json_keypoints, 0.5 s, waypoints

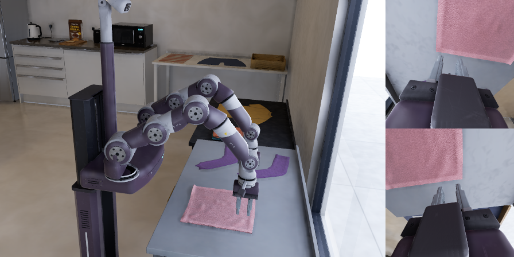R 533 -130 913, -1 0 -100, 100 1 -1, 31. L 533 138 918, 0 0 -100, -100 0 0, 33. Base. Camera 537 -1340 1723, -16 92 -37, 98 19 4
{"right": {"points": [534.5, -130.0, 1032.8, 507.8, -130.7, 913.1, 558.7, -130.1, 912.5]}, "left": {"points": [533.1, 138.1, 1038.3, 506.0, 137.6, 918.4, 559.2, 137.9, 918.2]}, "base": [0.0, 0.0, 0.000]}

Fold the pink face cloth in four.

{"right": {"points": [562.6, -121.2, 958.4, 536.3, -121.9, 838.5, 587.2, -121.3, 838.2]}, "left": {"points": [560.9, 136.2, 964.7, 534.0, 135.6, 844.7, 587.2, 135.9, 844.6]}, "base": [-0.1, 0.0, 0.000]}
